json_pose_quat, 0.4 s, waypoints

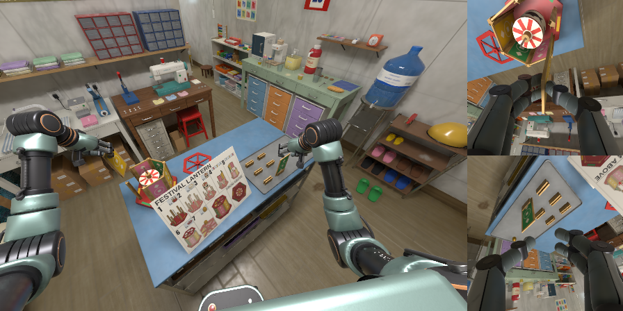R 562 -305 319, 50 0 -87, 23 97 13, 26, tips 0 -22 146, 12 21 146, -12 21 147. L 642 419 345, 43 -7 -90, -4 99 -10, 0, tips 0 7 144, 12 -8 146, -12 -8 146. Base. Camera 134 -11 803, 68 -10 -73, -15 -99 0
{"right": {"position": [0.562, -0.305, 0.319], "rotation": [0.255, 0.127, 0.958, 0.035], "gripper": 0.026, "thumb": [0.000, -0.022, 0.146], "index": [0.012, 0.021, 0.146], "middle": [-0.012, 0.021, 0.147]}, "left": {"position": [0.642, 0.419, 0.345], "rotation": [0.218, -0.033, 0.974, -0.044], "gripper": 0.000, "thumb": [0.000, 0.007, 0.144], "index": [0.012, -0.008, 0.146], "middle": [-0.012, -0.008, 0.146]}, "base": [0.000, 0.000, 0.000]}

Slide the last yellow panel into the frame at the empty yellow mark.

{"right": {"position": [0.563, -0.305, 0.319]}, "left": {"position": [0.643, 0.418, 0.323], "rotation": [0.218, -0.032, 0.974, -0.044], "thumb": [0.000, -0.020, 0.127], "index": [0.012, 0.015, 0.133], "middle": [-0.012, 0.016, 0.133]}}
